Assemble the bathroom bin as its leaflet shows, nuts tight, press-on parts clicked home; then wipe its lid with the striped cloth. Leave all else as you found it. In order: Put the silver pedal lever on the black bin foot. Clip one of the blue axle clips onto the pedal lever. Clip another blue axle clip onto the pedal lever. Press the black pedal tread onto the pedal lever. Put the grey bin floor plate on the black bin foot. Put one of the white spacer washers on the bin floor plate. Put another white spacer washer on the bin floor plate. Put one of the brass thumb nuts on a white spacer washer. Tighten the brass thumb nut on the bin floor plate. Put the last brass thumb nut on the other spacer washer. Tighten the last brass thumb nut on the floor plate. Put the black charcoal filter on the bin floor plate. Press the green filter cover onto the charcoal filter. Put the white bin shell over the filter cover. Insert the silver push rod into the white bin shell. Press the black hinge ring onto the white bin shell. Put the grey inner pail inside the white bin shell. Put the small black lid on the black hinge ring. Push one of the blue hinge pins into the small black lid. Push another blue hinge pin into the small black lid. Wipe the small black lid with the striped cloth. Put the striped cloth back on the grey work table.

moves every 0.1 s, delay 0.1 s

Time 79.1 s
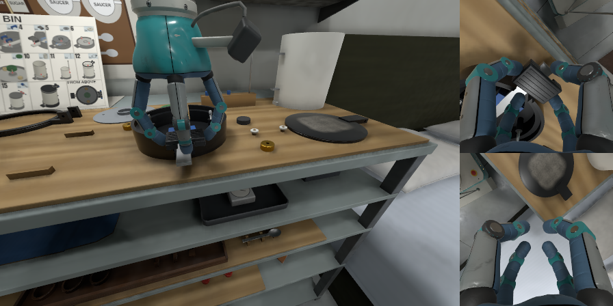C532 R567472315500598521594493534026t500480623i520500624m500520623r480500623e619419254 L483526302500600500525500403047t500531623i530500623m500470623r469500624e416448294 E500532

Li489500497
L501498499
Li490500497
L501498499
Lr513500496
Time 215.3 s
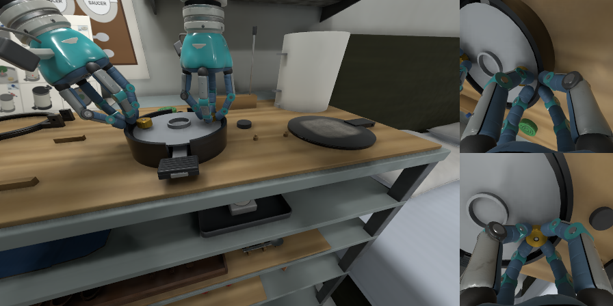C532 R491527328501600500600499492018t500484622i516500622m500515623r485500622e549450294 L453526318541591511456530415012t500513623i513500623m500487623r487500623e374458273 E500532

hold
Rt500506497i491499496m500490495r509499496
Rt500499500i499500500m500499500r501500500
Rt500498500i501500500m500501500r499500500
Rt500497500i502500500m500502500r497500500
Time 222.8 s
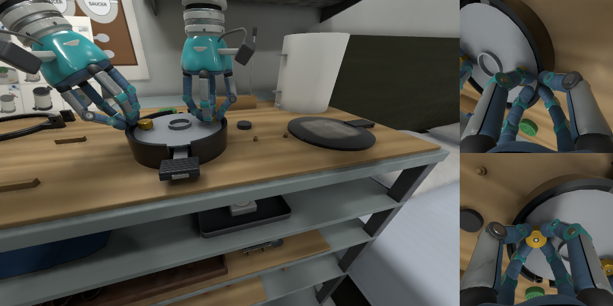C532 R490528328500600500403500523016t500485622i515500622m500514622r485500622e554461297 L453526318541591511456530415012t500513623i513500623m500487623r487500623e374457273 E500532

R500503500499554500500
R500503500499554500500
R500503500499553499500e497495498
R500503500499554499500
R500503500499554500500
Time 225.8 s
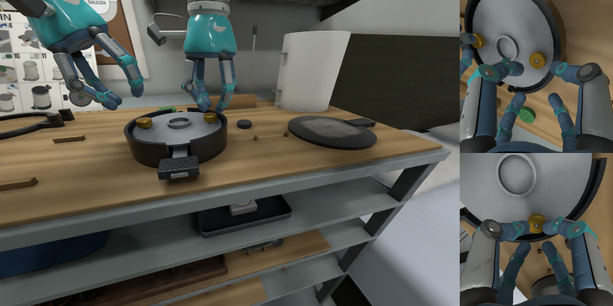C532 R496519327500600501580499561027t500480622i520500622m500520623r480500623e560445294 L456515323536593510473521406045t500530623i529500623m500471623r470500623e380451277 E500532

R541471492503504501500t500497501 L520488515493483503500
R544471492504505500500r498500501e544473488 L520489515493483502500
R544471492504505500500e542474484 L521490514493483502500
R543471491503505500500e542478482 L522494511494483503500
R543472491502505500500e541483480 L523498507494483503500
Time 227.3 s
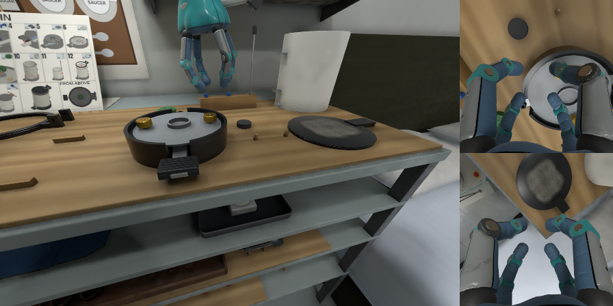C532 R563475316499598520593493536033t500477623i523500623m500523623r476500623e620424259 L493514337513599503566494425044t500529623i529500623m500471623r470500623e430447295 E500532

R508493498 L524504504497482503500
L521507504497482503500
L514513504498482504500
L507520504498482504500
L502524504499483504500
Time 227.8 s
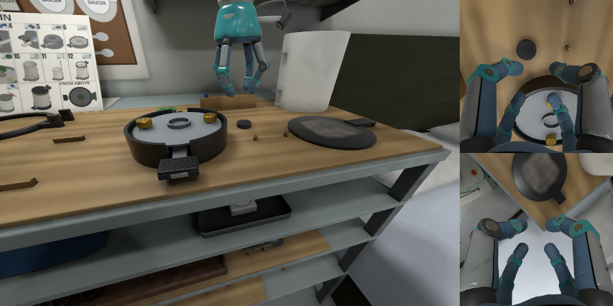C532 R566472315500598521594493535033t500477623i523500623m500523623r476500623e621424258 L504519340505600501588496452044t500529623i529500623m500471623r470500623e447453295 E500532

L499525504499484504500
L498519503499488502500
L499511502500493501500
L500504501500496501500
L500501499
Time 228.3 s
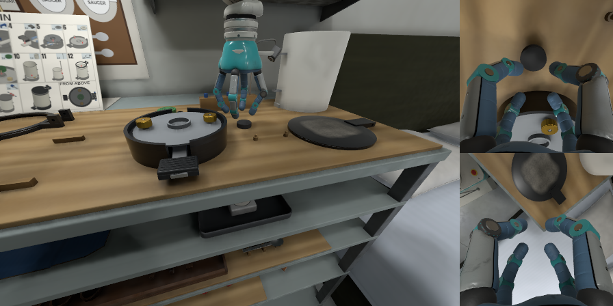C532 R566472315500598520594493535033t500477623i523500623m500523623r476500623e621424258 L503529342500600500596500473044t500529623i529500623m500471623r470500623e452460294 E500532

hold
hold
hold
hold
L503502502
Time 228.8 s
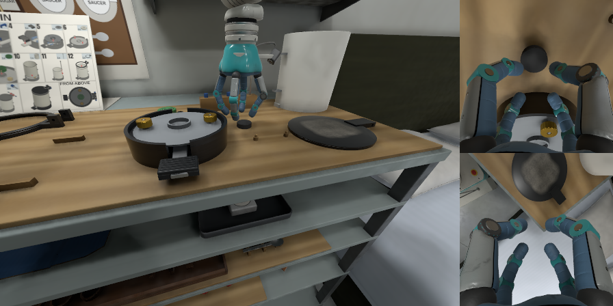C532 R566473315500598520594493535033t500477623i523500623m500523623r476500623e621424258 L503530342500600500597500474044t500529623i529500623m500471623r470500623e451460294 E500532

L506506505
L508512505
L508514505
L505512503
L502507501501501499500
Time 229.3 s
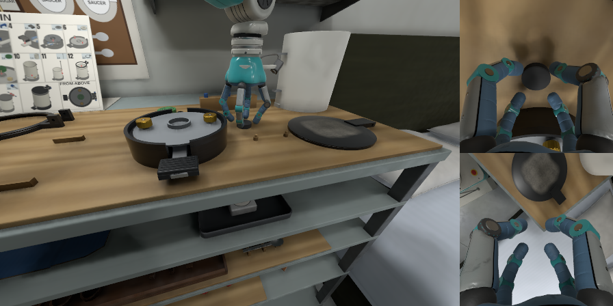C532 R566473315500598520594493535033t500477623i523500623m500523623r476500623e621424258 L507536345500600500597500474044t500529623i529500623m500471623r470500623e459467293 E500532

hold
L500499499500500500500
hold
Lt500495500i495500500m500505500r505500500
hold
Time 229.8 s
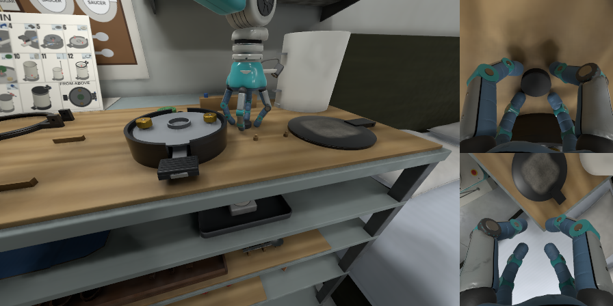C532 R566473315500598520594493535033t500477623i523500623m500523623r476500623e621424258 L507537345500600500596500473042t500528623i528500623m500472623r471500623e459468293 E500532

Lt500494500i495500500m500505500r505500500
Lt500494500i495500500m500505500r505500500
Lt500495500i495500500m500505500r505500500
Lt500499500i495500500m500501500r505500500
Lt500498499i498500499m500502499r501500499
Lt500494497i493500497m500507497r506500497
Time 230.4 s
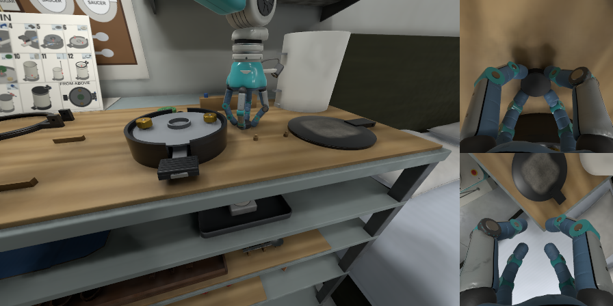C532 R566473315500598520594493535033t500477623i523500623m500523623r476500623e621424258 L507536345500600500596500473032t500522624i523500624m500477624r478500624e459468293 E500532

Lt500490496i488500495m500512495r511500495
Lt500489495i485500493m500515493r514500494
Li486500494m500515494
Lt500490496
hold
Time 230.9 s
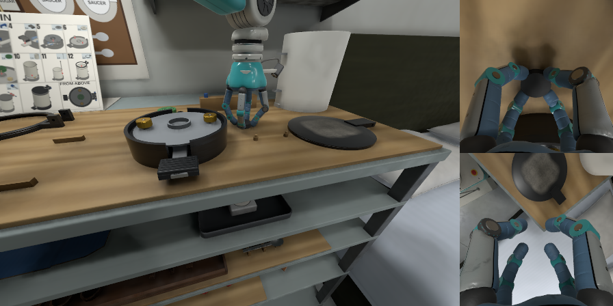C532 R566473315500598520594493535033t500477623i523500623m500523623r476500623e621424258 L507537345500600500596500473029t500520623i521500623m500478623r479500623e459468293 E500532

hold
L499494499
L498488499
L493477496500502500500
L485468492500504500500
L473465488501506500500e458461506
L465469483500508500500e453460502
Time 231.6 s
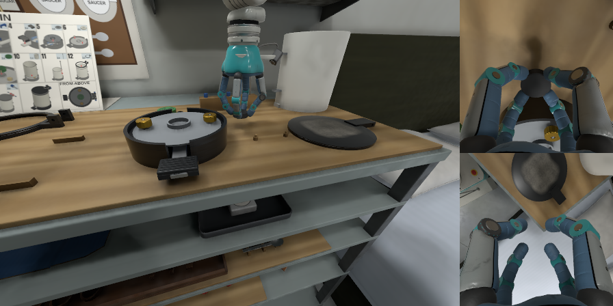C532 R566473315500598520594493535033t500477623i523500623m500523623r476500623e621424258 L502526343500600500595500469029t500520623i521500623m500478623r479500623e447455295 E500532

L459477478499510500500
L456487473499511500500
L459497470500510500500
L464505470500508500500
L474507475499506500500
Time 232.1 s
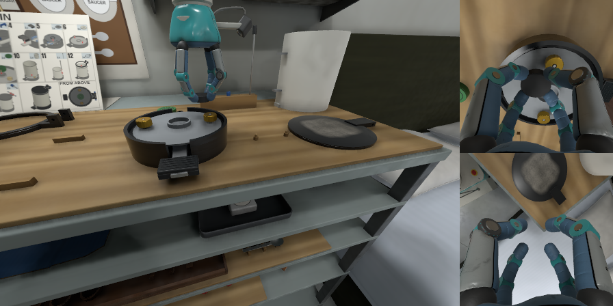C532 R566472315500598520593493535033t500477623i523500623m500523623r476500623e621424258 L480519329500600500588500453029t500520623i521500623m500478623r479500623e420442292 E500532

L483505484499504500500
L492502492
hold
hold
hold
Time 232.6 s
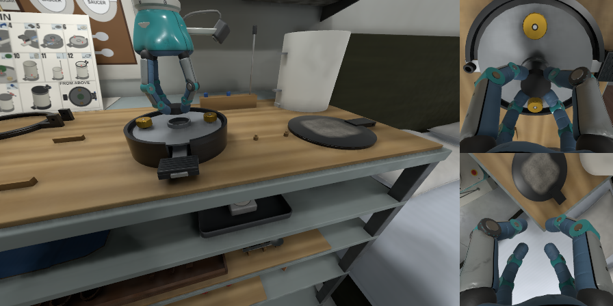C532 R566472315500598520594493535033t500477623i523500623m500523623r476500623e621424258 L474521323501600499586499449029t500520623i521500623m500478623r479500623e415441291 E500532

L500500499
L500501499
L500503500
L500505500
L500506499
L501506499
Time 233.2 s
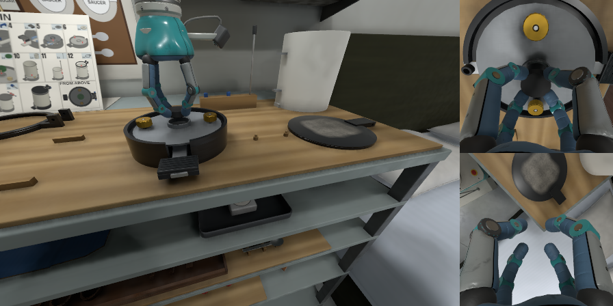C532 R566472315500598520594493535033t500477623i523500623m500523623r476500623e621424258 L474524324501600499586499449029t500520623i521500623m500478623r479500623e415443292 E500532

L501504499
L500502499
hold
hold
hold
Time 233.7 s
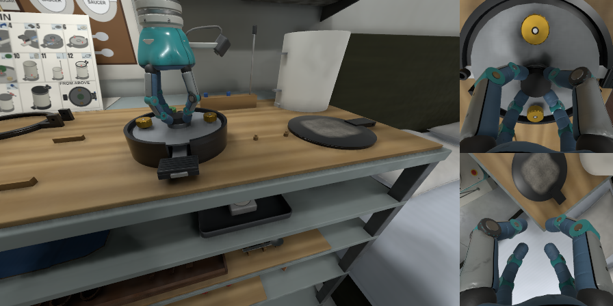C532 R566472315500598520594493535033t500477623i523500623m500523623r476500623e621424258 L474526323501600499586499449029t500520623i521500623m500478623r479500623e415444292 E500532

Lt500495498i493500497m500507498r507500498
Lt500499500i499500500m500501500r501500500
Lt500502500i501500500m500499500r499500500
Lt500503500i503500500m500497500r497500500
L500499500t500504499i504500499m500496499r496500499
Lt500505500i505500500m500495500r495500500
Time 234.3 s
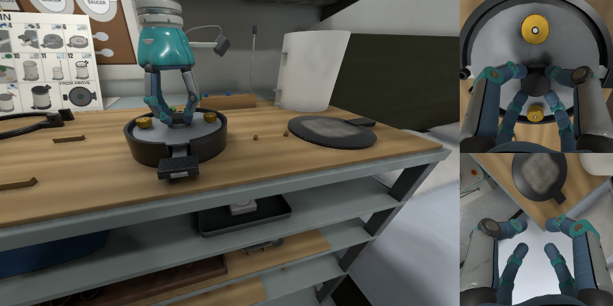C532 R566472315500598520594493535033t500477623i523500623m500523623r476500623e621424258 L474526324501600499586499449035t500524623i524500623m500475623r476500623e415444292 E500532

Li504500500m500497500
Lt500503500
hold
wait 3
L500496499
L500491500
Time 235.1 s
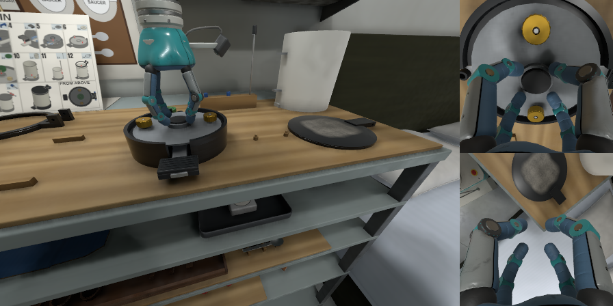C532 R566472315500598520594493535033t500477623i523500623m500523623r476500623e621424258 L474525324501600499586499449043t500528623i528500623m500472623r472500623e415444292 E500532

L497482504t500508500i508500500m500491500r491500500
L494473511t500509500i509500500
L490467520
L486463528e499490496
L484462532
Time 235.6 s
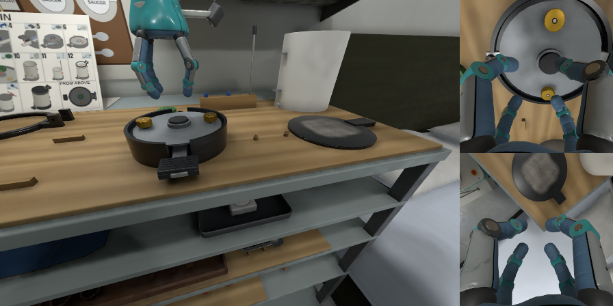C532 R566472315500598520593493535033t500477623i523500623m500523623r476500623e621424258 L470511332501600499586499449060t500537623i537500623m500464623r464500623e414439290 E500532

L484462533
L484463532
L485465531
L487471525
L492480516
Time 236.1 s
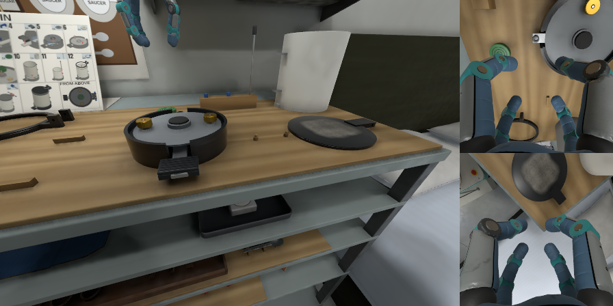C532 R566473315500598520594493535033t500477623i523500623m500523623r476500623e621424258 L461493349501600499586499449061t500537623i537500623m500463623r463500623e419438291 E500532

L496488509
L498494503
hold
hold
R500501499e501505502 L500501499
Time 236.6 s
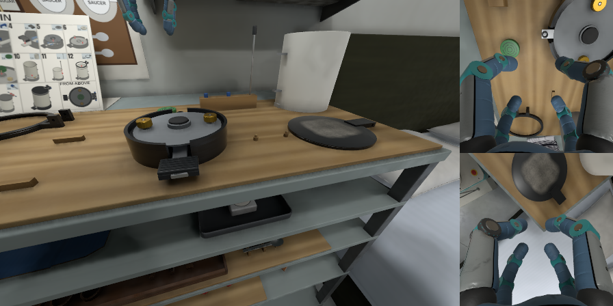C532 R566473315500598520594493535033t500477623i523500623m500523623r476500623e621424258 L460490352501600500586499449061t500537623i537500623m500463623r463500623e421439291 E500532

R500506499e504518506 L500507499e497512502
R500514499e506531510 L500515500e495524504
R500521500e506537511 L499521500e494530505
R501526500e506539510 L499525500e494532505
R501525499e505537509 L500524499e495531505
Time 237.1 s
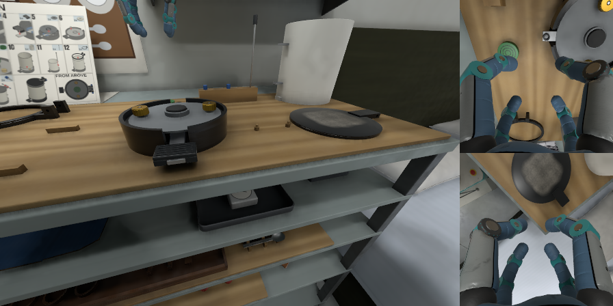C532 R566474315500598521593493535033t500477623i523500623m500523623r476500623e624432262 L460492352500600500586499449061t500537623i537500623m500463623r463500623e419443293 E500532

R500520499e503532508 L500520499e496526504
R500518499e502529507 L500518499e497524503
R500519499e502529506 L500518499e497525503
R500520499e502532507 L500520499e496527504
R500521499e502534508 L500521499e496528504
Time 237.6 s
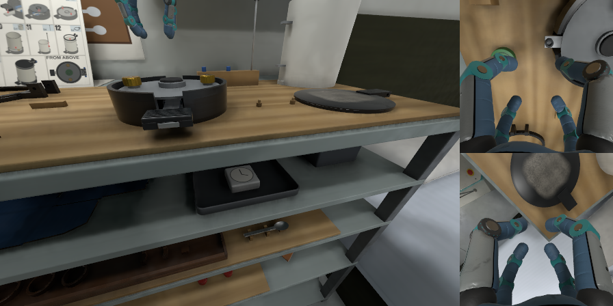C532 R566474315500598521594493535033t500477623i523500623m500523623r476500623e625437266 L460492352500600500586499449061t500537623i537500623m500463623r463500623e416445295 E500532

R500519499e502534509 L500518499e496527504
R500513498e501531509 L499512499e496524504
R500506497e500523508 L499505498e498516502
R500500498e500511504 L500500498e499507501
hold
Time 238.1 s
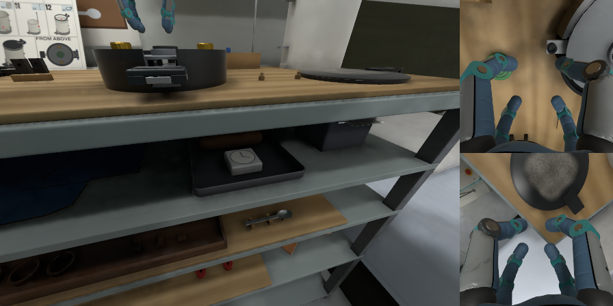C532 R567471315500598521594493535033t500477623i523500623m500523623r476500623e626442270 L460489351500600500586499449061t500537623i537500623m500463623r463500623e415446296 E500532

hold
hold
L499501500
L495505502500496500500
L489510507500492500500
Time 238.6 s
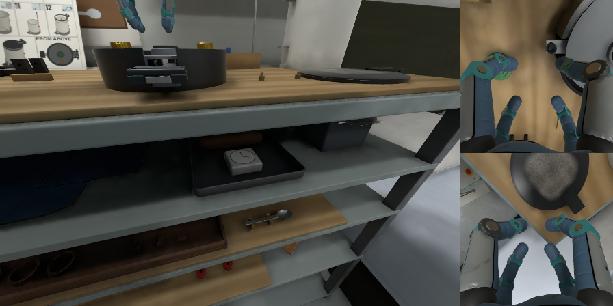C532 R566471315500598521594493535033t500477623i523500623m500523623r476500623e626442270 L459490352500600500587499451061t500537623i537500623m500463623r463500623e414447296 E500532

L482517518500487500500
L478521527500484500500
L481518527500486500500
L487510521501490500500
L493503511501495500500
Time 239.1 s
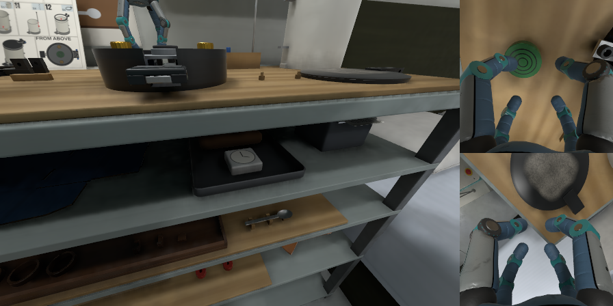C532 R566471315500598521593493535033t500477623i523500623m500523623r476500623e626442270 L450499364501600500596499473061t500537623i537500623m500463623r463500623e419453299 E500532

hold
hold
hold
L503502501500500501500
L505507503
L507513505
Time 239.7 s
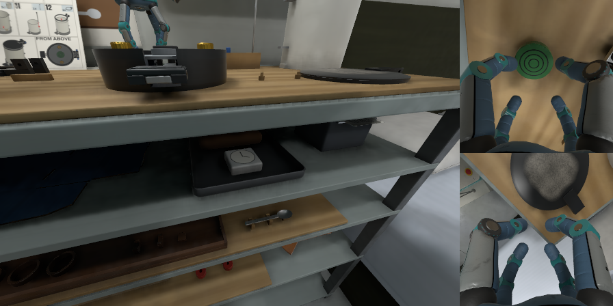C532 R566471315500598521593492535033t500477623i523500623m500523623r476500623e626442270 L450501365500600500596500474061t500537623i537500623m500463623r463500623e423454299 E500532

L507515505500499501500
L505512503
L502507501
hold
hold
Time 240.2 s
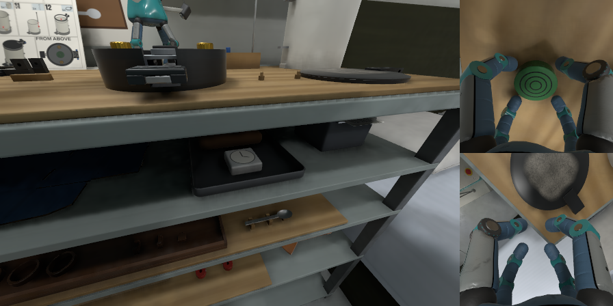C532 R566471315500598521594493535033t500477623i523500623m500523623r476500623e626442270 L452507368499600500597501475061t500537623i537500623m500463623r463500623e427458300 E500532

Lt500496500i496500500m500504500r504500500
Lt500495500i495500500m500505500r505500500
Lt500495500i495500500m500505500r505500500
Lt500495500i495500500m500505500r505500500
Lt500495500i495500500m500505500r505500500
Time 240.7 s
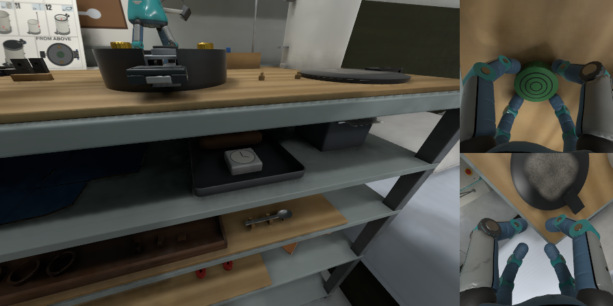C532 R566471315500598521594493535033t500477623i523500623m500523623r476500623e626442270 L452507368499600500597501475050t500532623i532500623m500468623r468500623e427458300 E500532

Lt500497500i495500500m500502500r505500500
Lt500497499i495500499m500505499r505500499
L500499499t500492497i489500496m500512496r511500496
Lt500488495i483500493m500518493r517500493
Li483500494r517500494
Lt500489496m500517494
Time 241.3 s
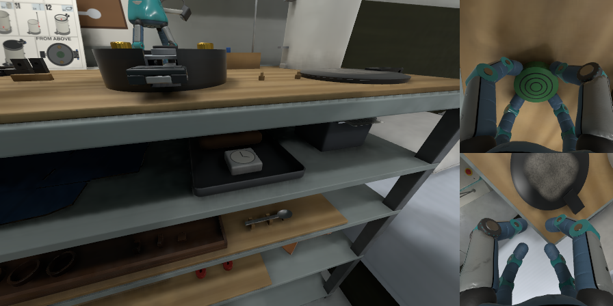C532 R566471315500598521594493535033t500477623i523500623m500523623r476500623e626442270 L452507368499600500597501475045t500529623i530500623m500470623r470500623e426458300 E500532

hold
hold
L500494499
L500489497500501500500
L499482491501504500500
L497478485501507500500
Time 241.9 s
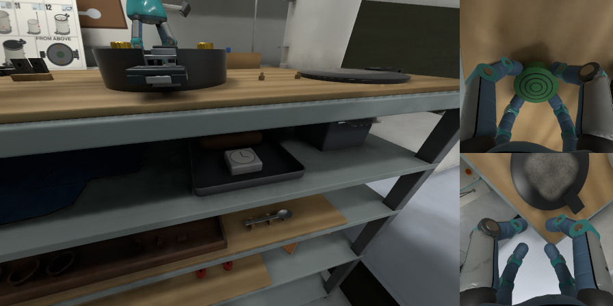C532 R566472315500598521594493535033t500477623i523500623m500523623r476500623e626442270 L452504366499600500596501472045t500529623i530500623m500470623r471500623e424455300 E500532

L495478476500512499500
L495480468500516500500
L494480464500518500500
L495480464500518500500
L500479469500518500500
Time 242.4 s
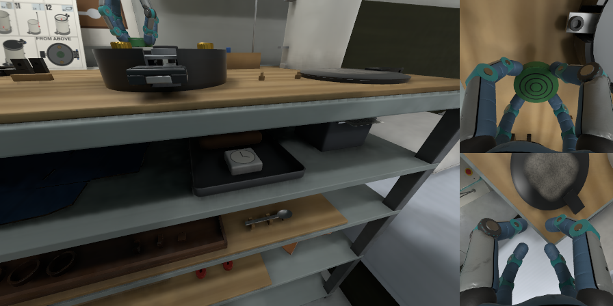C532 R566471315500598521594493535033t500477623i523500623m500523623r476500623e626442270 L450493350499600501584501446045t500529623i530500623m500470623r470500623e405448294 E500532

L506478475499519500500
L515477479499519500500
L521478480500518500500
L526480481500517500500
L527484483499516500500
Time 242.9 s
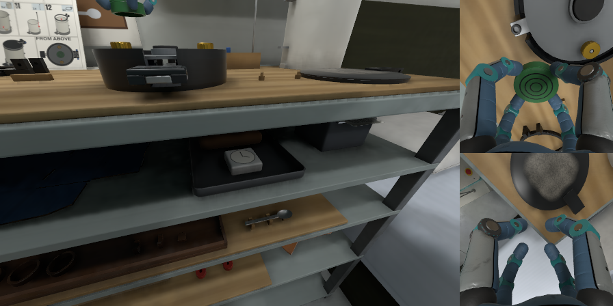C532 R566471315500598521594493535033t500477623i523500623m500523623r476500623e626442270 L458482338500600501561501421045t500529623i530500623m500470623r470500623e405443292 E500532

L522488487499512500500
L513492491500507500500
L506496495
L502498498500501500500
hold
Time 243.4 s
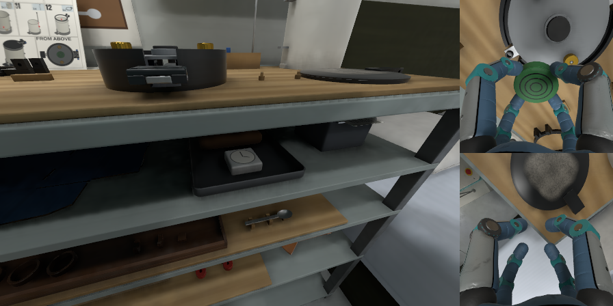C532 R566471315500598521593493535033t500477623i523500623m500523623r476500623e626442270 L465479335500600500550501414045t500529623i530500623m500470623r470500623e408441293 E500532

hold
R500497499 L500497499
R500493499e500499501 L500493499e500495499
R500488498e500495502 L500487498e500492499
R500483498e500489501 L500482498501500500500e501488499
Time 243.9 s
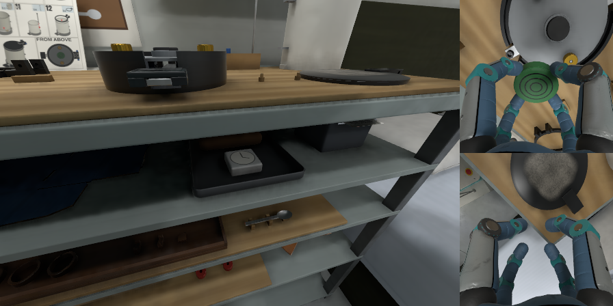C532 R566471315500598521593493535033t500477623i523500623m500523623r476500623e625443270 L465478334500600500550500413045t500529623i530500623m500470623r470500623e409441292 E500532

R500479498e499486501 L500479499e502486499
R500475499e498485502 L500475499e503484499
R500475499e498483501 L500475499e503482499
R500478499e499483500 L500478499e502482499
R499479499e499483500 L499480499e501483499
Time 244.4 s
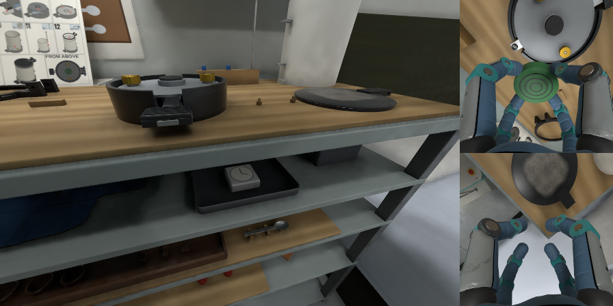C532 R567470315500598521594492535033t500477623i523500623m500523623r476500623e624445271 L465477335500600501550501413045t500529623i530500623m500470623r470500623e410443292 E500532

R499479499e499483500 L500479499e501482499
R500478499e500482499 L500478499e502481499
R501479499e500482499 L500479499e502481499
R500479499e500483499 L500479499e501482499
R500479499e500483500 L500479499e501482499
